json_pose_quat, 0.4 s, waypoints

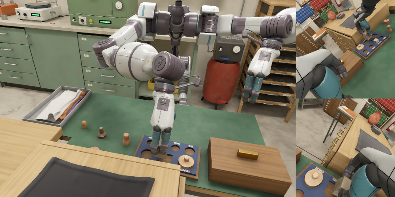R 991 5 88, 0 -1 -100, 99 -11 0, 32, tips 21 32 153, 30 84 154, 6 85 155. L 772 305 188, 0 1 -100, -94 33 0, 49, tips 21 -23 153, 30 -93 155, 6 -93 155. Camera 1501 22 576, -84 -11 -53, -15 99 3
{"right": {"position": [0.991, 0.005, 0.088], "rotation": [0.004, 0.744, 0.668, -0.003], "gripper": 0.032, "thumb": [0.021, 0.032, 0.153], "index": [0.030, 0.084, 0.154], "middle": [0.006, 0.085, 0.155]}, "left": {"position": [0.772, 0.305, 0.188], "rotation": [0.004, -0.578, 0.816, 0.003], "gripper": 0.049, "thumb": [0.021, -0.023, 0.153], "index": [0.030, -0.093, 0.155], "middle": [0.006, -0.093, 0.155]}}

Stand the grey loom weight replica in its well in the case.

{"right": {"position": [0.991, 0.021, 0.077], "rotation": [0.005, 0.744, 0.668, -0.001], "gripper": 0.017, "thumb": [0.022, 0.046, 0.150], "index": [0.030, 0.076, 0.153], "middle": [0.007, 0.079, 0.153]}, "left": {"position": [0.771, 0.305, 0.188], "gripper": 0.050}}
